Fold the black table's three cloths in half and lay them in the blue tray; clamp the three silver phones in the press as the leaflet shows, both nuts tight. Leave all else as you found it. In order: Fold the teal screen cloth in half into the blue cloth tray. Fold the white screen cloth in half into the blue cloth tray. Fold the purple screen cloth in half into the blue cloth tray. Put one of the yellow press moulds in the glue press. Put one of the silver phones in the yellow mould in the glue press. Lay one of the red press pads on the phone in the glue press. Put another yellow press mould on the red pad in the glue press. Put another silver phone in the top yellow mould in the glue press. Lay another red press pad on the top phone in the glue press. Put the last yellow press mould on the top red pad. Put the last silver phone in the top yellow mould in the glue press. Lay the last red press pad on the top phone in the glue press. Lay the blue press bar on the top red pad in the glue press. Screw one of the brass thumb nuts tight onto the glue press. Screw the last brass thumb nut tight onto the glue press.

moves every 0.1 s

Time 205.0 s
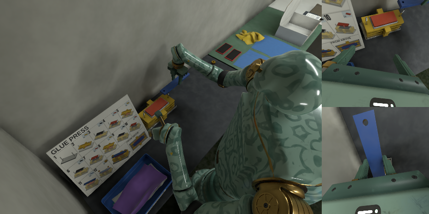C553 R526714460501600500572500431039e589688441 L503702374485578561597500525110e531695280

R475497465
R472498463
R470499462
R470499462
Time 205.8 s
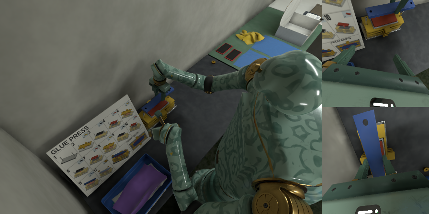C553 R500714429500600500573500432039e568688431 L503702374485578561597499525110e531695280

R492504489
R496504495
R497504496
hold
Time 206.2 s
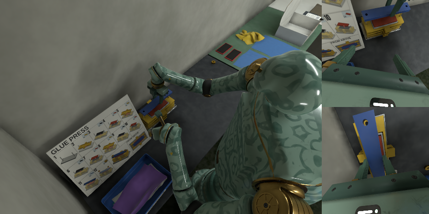C553 R498717427500600499573500432039e565689426 L503702374485578561597499525110e531695280

R500500499
hold
hold
hold
R501501500
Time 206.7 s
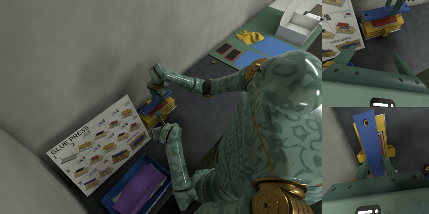C553 R498717427500600500573500432039e565689426 L503702374485578561597499525110e530695280

R501503500
R501503499
R500503499
R500503500
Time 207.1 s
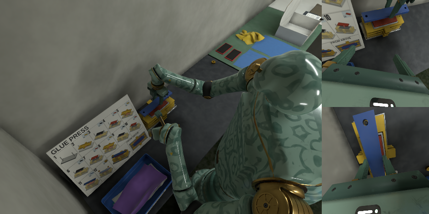C553 R498719427500600499573500432039e565691424 L503702374485578561597499525110e530695280

R501503500
R501503500e501501500
Re501500501
hold
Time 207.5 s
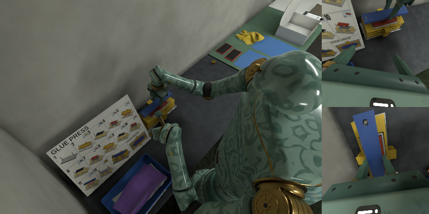C553 R498720427500600500573500432039e566691423 L503702374485578561597499525110e530695280

hold
hold
R500501499
R500504499
R500507500
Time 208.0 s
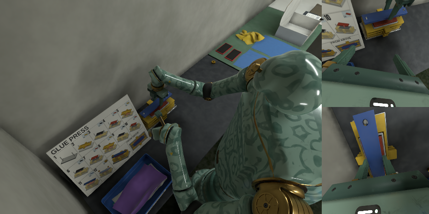C553 R498722427500600500573500432039e566692422 L503702374485578561597499525110e531695280

R501508500
R501507499
R500505499
hold
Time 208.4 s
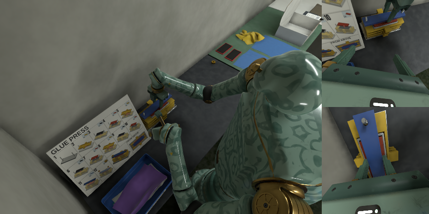C553 R498725427500600499573500432039e566694419 L503702374485578561597499525110e531695280

hold
hold
R501500500500500500518
hold
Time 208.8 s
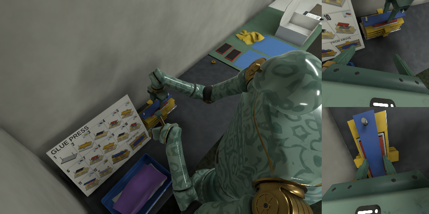C553 R498725427500600500573500432056e566694419 L503702374485578561597499525110e531695280

hold
hold
R500495500
R501486500
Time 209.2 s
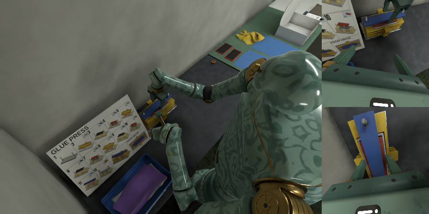C553 R498724427500600500573500432057e566693419 L503702374485578561597499525110e531695280

R502480502
R502479502
R502484501
hold
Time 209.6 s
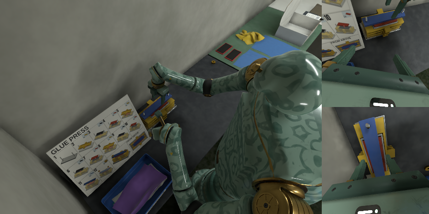C553 R499716428500600500573500432057e566689426 L503702374485578561597499525110e531695280

hold
hold
R500499500
R502498502501499500500
R507497507502498499500
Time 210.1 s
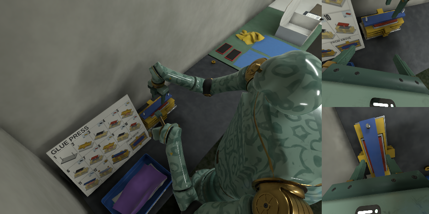C553 R499716428500600500573500432057e566689427 L503702374485578561597499525110e531695280

R511496512503497498500
R514496515504496498500
R516497517504496498500
R517498518503497498500
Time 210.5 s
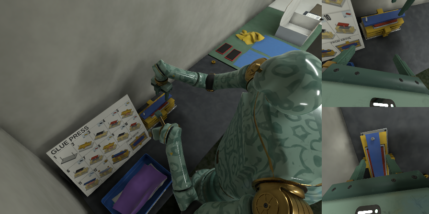C553 R505715434503600506577502436057e571686434 L503702374485578561597499525110e531695280

R519498521503497498497
R521498523503497498497
R523499525503497498500
R524499526503496498500
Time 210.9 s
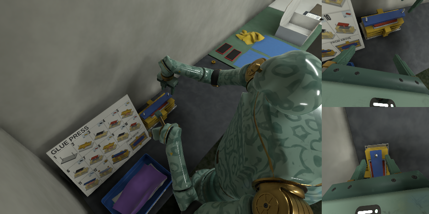C553 R514714444505599510580502440054e579685441 L503702374485578561597499525110e531695280

R526499528503496498500
R528500530504497498500e527495513
R529501531504497498500
R530501532503497498500
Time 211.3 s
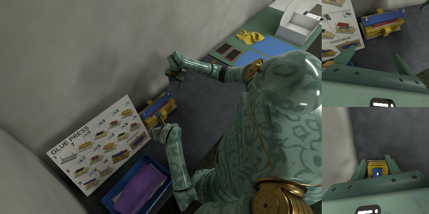C553 R527714457507598516583503445054e591683445 L503702374485578561597499525110e530695280

R532502534503497498500
R533502536504497498500
R534503536504497497500
R534504537504497497500e527498500
